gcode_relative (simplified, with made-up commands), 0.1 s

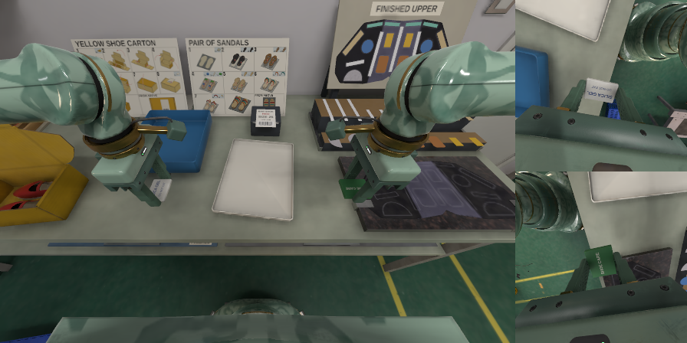R 364 -207 184, -1 0 -100, 100 0 -1, 44. L 362 204 184, -1 -1 -100, -100 0 1, 55. Base. Head 0 52. Camera 162 -2 495, 61 0 -79, 0 -100 0

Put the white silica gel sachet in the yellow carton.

T1 G91 G1 X0.0 Y0.0 Z0.0 A0.0 B0.0 C0.0 S41.7
T2 G91 G1 X0.0 Y0.0 Z0.0 A0.0 B0.0 C0.0 S53.0
M100 (base) -1.0 8.7 0.2
